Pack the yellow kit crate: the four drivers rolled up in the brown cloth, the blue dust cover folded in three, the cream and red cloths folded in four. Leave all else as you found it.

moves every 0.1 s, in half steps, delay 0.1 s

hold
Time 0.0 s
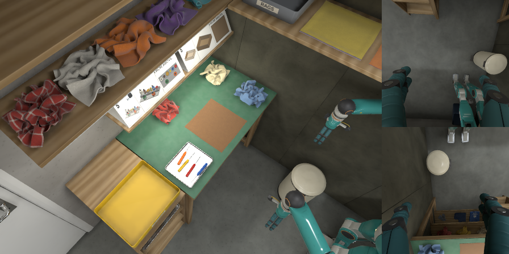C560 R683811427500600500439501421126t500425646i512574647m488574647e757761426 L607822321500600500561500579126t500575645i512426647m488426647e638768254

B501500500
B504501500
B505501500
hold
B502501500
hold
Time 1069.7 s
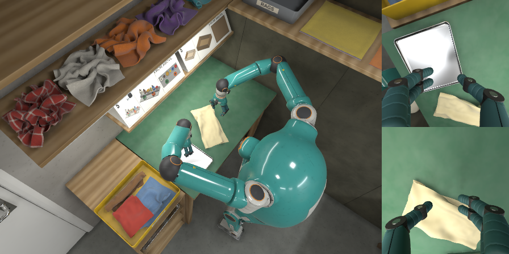C560 R548841480500600500574500433049t500466646i512532646m488532647e616758495 L498828408500600500448500585045t500532646i512469647m488469646e488735343

R503502482500522500500 L528514557500508500500
R501502481500524500500 L528516557500510500500
R501502481500524500500 L530516558500510500500
R501504481500524500500 L530514558502510501500
R502504484497526500500t500499500i500501500m500501500 L530516558503512500500
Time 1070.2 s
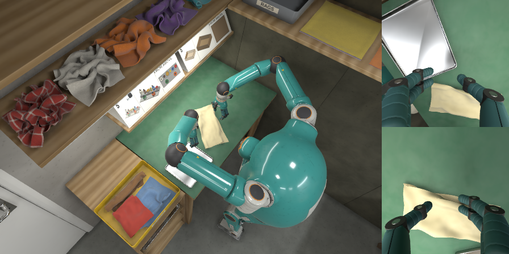C560 R549841474500600501559500419050t500466646i512533646m488533647e616758495 L506832424500600500455500589045t500532646i512469647m488470646e493740359

R501504486496524502500 L529518555501510498500
R501504486496520505500 L529520555500506497500
R501506486495518506500 L529518555501506496500
R501508486494518508500 L529520555502506494500
R501508486494518508500 L529524555501506496500
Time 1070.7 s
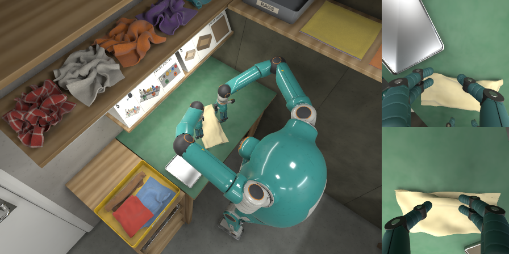C560 R549843470497600498540499409051t500465646i512533646m488533646e617759495 L514837440502600500463501593045t500532646i512469647m488470646e500748373

R499510487491520509500 L530526554501506496500
R501512488491522509500 L529528553502506494500
R499512487493520510500 L525528550502506494500
R497510490494518508500 L521526540501506496500
R499508494495514506500e506500502 L515520528500506497500
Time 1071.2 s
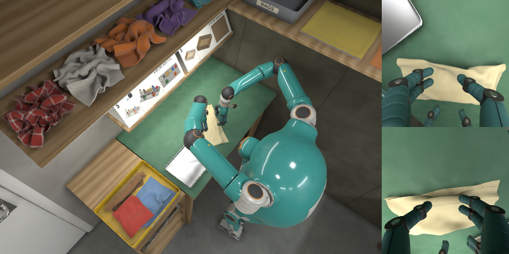C560 R549846466488599493523496403051t500465646i512533646m488533646e621762496 L522844454508600500468503595045t500532646i512469647m488470646e510759385

R500506497498508503500 L508512513
R500502500
hold
hold
R500504500 L502504501
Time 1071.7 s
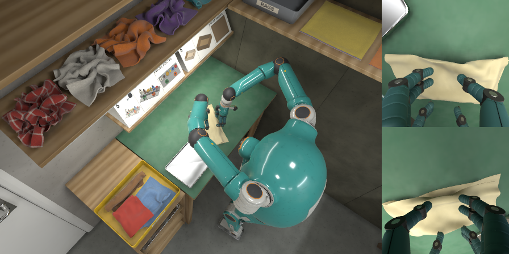C560 R548847466484598492516494401051t500465646i512533646m488533646e622762497 L524846458509600499471503596045t500532646i512470647m488470646e514763388

R502508501 L505506504
R502512501499500502500 L508510503
R502514501 L510514503
R504516501500500503500 L512516504
R504516501500500503500 L512516504
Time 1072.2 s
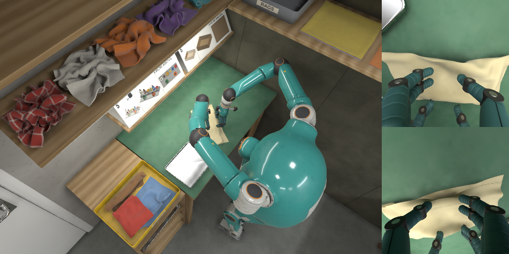C560 R549849466484598491516494401051t500465646i512533646m488533646e622763497 L526849459509600499471503596045t500532646i512470647m488470646e515765389

R504516501500500503500 L510516503
R502516501 L509516504500498503500
R502512501499500502500 L508512503
R502510501499500502500 L506508502
R502506501 L503504502
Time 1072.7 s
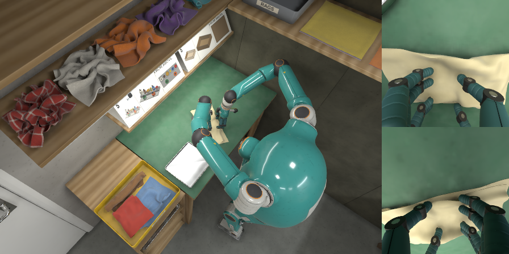C560 R549853466482598491516494401051t500466646i512533646m488533646e623765497 L528853459508600500470503595045t500532646i512470647m488470646e518767390

Rt500499500 L502502501
hold
hold
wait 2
R500502500 L500502500
R500504500
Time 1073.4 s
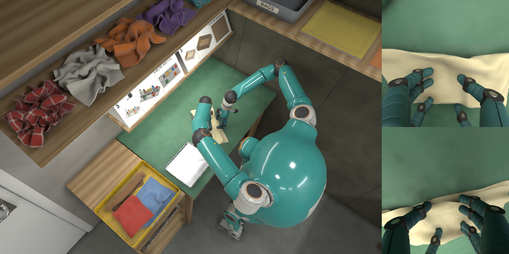C560 R550854466481598491516494402052t500465646i512533646m488533646e623766497 L529853460508600500470503595045t500532646i512470647m488470646e518768391

L500504500
R498506499 L500506500
hold
R500504500i500501501 L500504500
L500504500
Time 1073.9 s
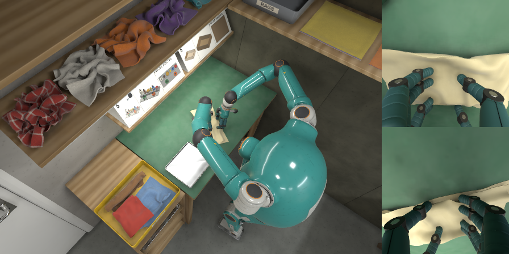C560 R549854466481598491516494401051t500465645i512533646m488533646e623766497 L529854460508600500470503595045t500532646i512470647m488470646e519769391

L499506502
Rt500499500i500502501 L497506500
Ri500501500 L494504498i500501500
L491504499
L488504496
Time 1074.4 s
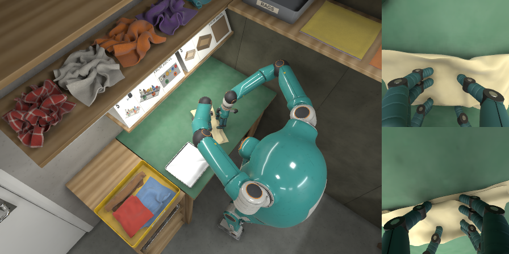C560 R549854466481598491516495401052t500465645i512534647m488533646e623766497 L529855460508600500470503595044t500531646i512469647m488470646e519769391

L486504495i500501500
L485504497
L487504498t500500499
L488504496
L486504495
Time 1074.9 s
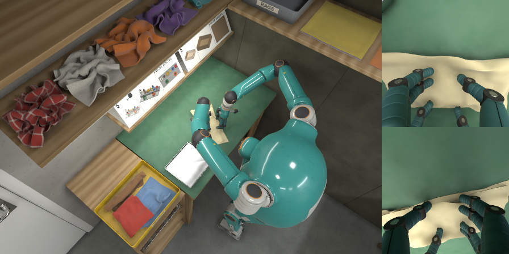C560 R549854466481598492516495401052t500465645i512534647m488533646e623766497 L526855459508600500470503595044t500531645i512470646m488470646e518769390

L485504497
R500506500 L485504497
L485504497
Rm500501500 L486506495t500500501
L486506495i500499501
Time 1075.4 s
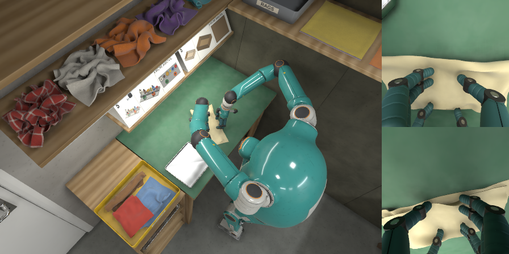C560 R549854466480598492516495402052t500465645i512534647m488533646e623766497 L525855458509600500470503595044t500531645i512471646m488470646e517769389

Rt500499501 L488504496499500502500
R503504500
hold
L496506499
Li500498500
hold
L496504499
L497500498
